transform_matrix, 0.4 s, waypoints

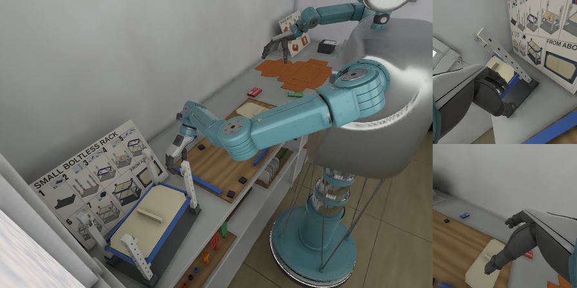R 412 -301 354, 8 39 -92, 99 -15 2, 96, tips 15 -12 123, 21 106 124, 4 106 125. L 552 356 163, 0 4 -100, -13 -99 -4, 36, tips 15 -21 124, 22 -72 126, 5 -72 125. Base. Camera 72 845 835, 40 -64 -65, -88 -48 -6
right matrix: 0.132 0.988 0.076 0.412 0.908 -0.152 0.392 -0.301 0.399 0.017 -0.917 0.354; gripper: 0.096; thumb: 0.015 -0.012 0.123; index: 0.021 0.106 0.124; middle: 0.004 0.106 0.125
left matrix: 0.991 -0.134 0.004 0.552 -0.134 -0.990 0.038 0.356 -0.001 -0.038 -0.999 0.163; gripper: 0.036; thumb: 0.015 -0.021 0.124; index: 0.022 -0.072 0.126; middle: 0.005 -0.072 0.125
base: 0.000 0.000 0.000

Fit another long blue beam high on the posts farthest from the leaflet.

right matrix: 0.132 0.988 0.076 0.412 0.907 -0.152 0.392 -0.301 0.399 0.017 -0.917 0.354
left matrix: 0.991 -0.135 0.000 0.529 -0.135 -0.991 0.001 0.284 0.000 -0.001 -1.000 0.069; index: 0.022 -0.073 0.125; middle: 0.005 -0.073 0.125
